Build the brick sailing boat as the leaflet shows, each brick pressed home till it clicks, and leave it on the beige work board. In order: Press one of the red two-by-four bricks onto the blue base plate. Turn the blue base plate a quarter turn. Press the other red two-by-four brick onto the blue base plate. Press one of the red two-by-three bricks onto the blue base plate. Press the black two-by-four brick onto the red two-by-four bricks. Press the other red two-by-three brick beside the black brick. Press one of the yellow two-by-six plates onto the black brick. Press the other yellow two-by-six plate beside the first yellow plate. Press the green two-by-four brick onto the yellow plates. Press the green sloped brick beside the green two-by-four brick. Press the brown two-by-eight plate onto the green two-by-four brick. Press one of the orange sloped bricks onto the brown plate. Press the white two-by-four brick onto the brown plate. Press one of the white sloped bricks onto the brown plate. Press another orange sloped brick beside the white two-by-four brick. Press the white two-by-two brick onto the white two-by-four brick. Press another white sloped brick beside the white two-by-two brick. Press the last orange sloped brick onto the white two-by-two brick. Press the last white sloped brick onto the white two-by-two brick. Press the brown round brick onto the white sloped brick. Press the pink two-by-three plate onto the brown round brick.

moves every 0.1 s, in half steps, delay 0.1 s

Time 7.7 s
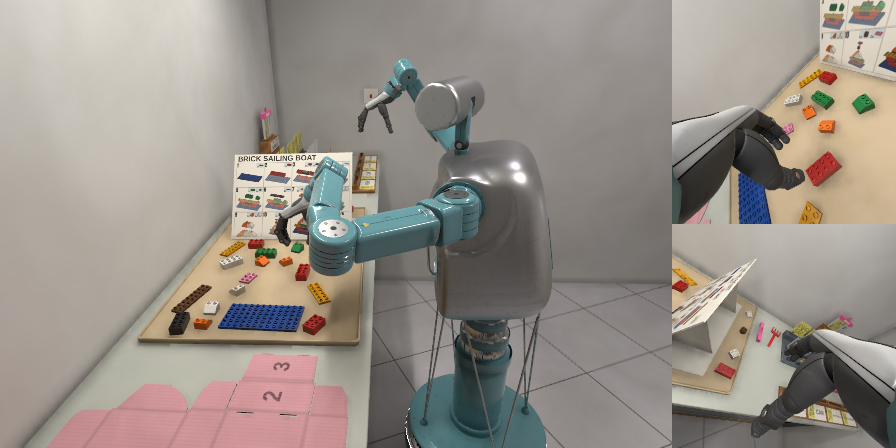C523 R532577635500600500411500545096t515488623i521606624m504606625e594580655 L469631512500600500599500487044t515483625i521423625m504424625e495597436

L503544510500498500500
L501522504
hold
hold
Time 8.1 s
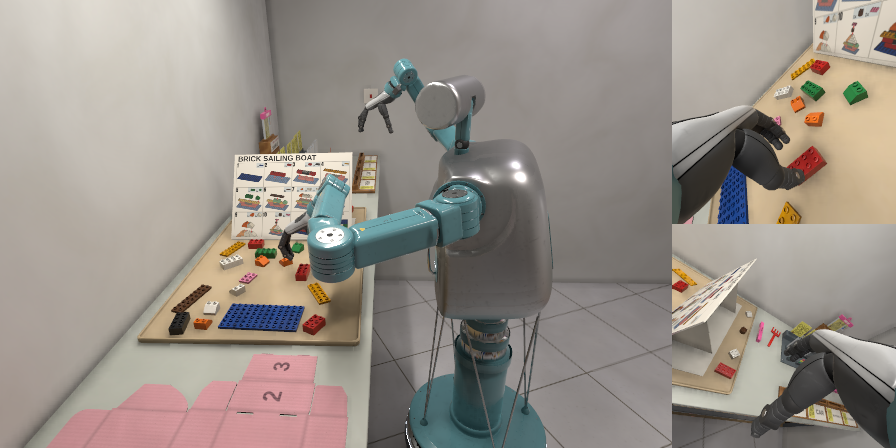C523 R532577635500600500411500545096t515488623i521606624m504606625e594580655 L469639514500600500599500489044t515483625i521423625m504424625e495600438

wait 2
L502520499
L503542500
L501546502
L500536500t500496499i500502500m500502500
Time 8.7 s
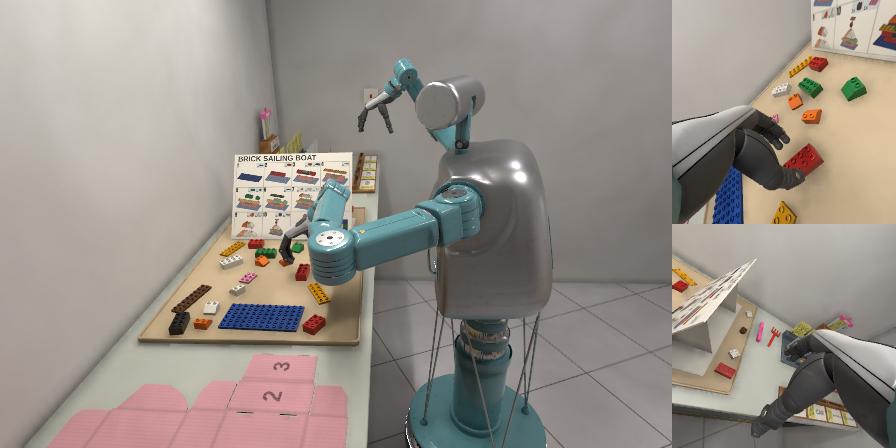C523 R532577635500600500411500545096t515488623i521606624m504606625e594580655 L469645514500600500599500489044t515483625i521423625m504424625e495603437

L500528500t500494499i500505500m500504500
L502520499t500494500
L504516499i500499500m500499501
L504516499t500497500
